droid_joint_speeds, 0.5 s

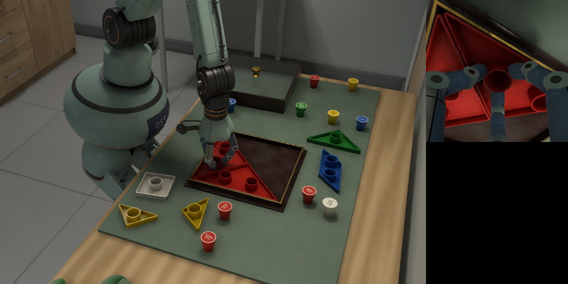R joints 29 23 127 14 22 -132, 308 -183 42, 0 1 -100, -1 100 1, 27, tips 0 -21 146, 20 11 146, -17 11 146. Torso joints 239. Base. Camera 675 -1141 857, -29 75 -59, 93 37 0

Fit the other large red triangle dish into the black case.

[0.00, -0.04, 0.00, -0.02, 0.04, 0.02, 0.71, 0.000, -0.056, 0.019, 0.060, 0.038, 0.028, -0.066, 0.037, 0.031, 0.000, 0.000, 0.000, 0.000]
